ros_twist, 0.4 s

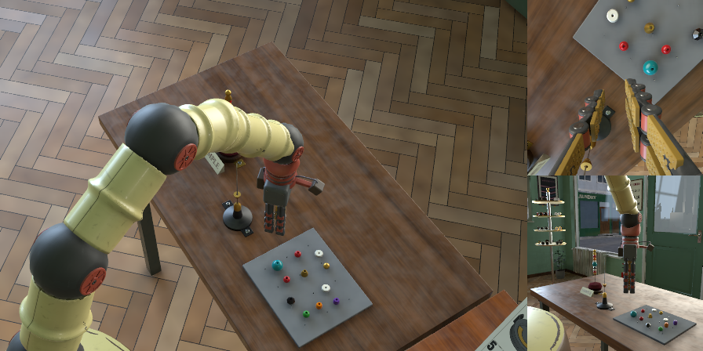R 633 -60 110, -1 1 -100, -94 -35 0, 27. Camera -192 -575 1602, 49 33 -81, 58 -82 2

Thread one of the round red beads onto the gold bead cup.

twist: {linear: {x: 0.009, y: -0.108, z: -0.063}, angular: {x: 0.02, y: -0.01, z: 0.68}}
gripper: {position: 0.027}
